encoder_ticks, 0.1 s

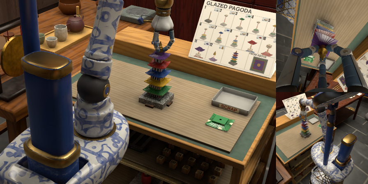R joints -4 17 -10 92 3 71 1, 508 -27 1071, -1 0 -100, 99 -11 -1, 19, tips 0 -17 146, 16 10 146, -13 10 146. Torso joints 523. Base. Camera -944 -722 1777, 76 42 -50, 50 -87 4
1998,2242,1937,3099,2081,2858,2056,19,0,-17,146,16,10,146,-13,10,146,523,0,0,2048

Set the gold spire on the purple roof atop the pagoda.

1930,2246,1850,3102,2111,2858,2365,4,0,-4,139,-5,1,135,7,0,133,523,0,0,2048
